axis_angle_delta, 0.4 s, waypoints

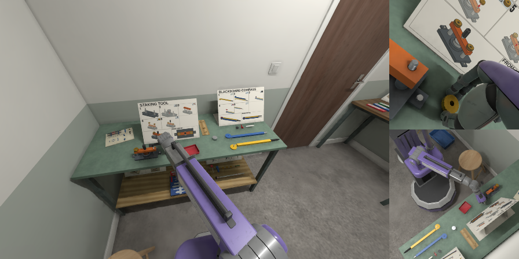R 696 243 816, 0 0 -100, 100 1 0, 24, tips 15 27 122, 24 66 123, 6 66 123, -7 29 64, -17 31 56. Base. Head -10 41. Camera 39 157 1544, 74 -13 -66, -17 -98 0

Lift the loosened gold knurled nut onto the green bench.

position: 0.0 0.1 2.9; gripper: 2.9; thumb: 0.0 -0.4 0.0; index: 0.0 0.3 0.0; middle: 0.0 0.4 0.0; ring: 0.0 0.0 0.1; little: 0.1 0.0 0.0
base: 0.0 0.0 0.0
head: 0.3 -0.2
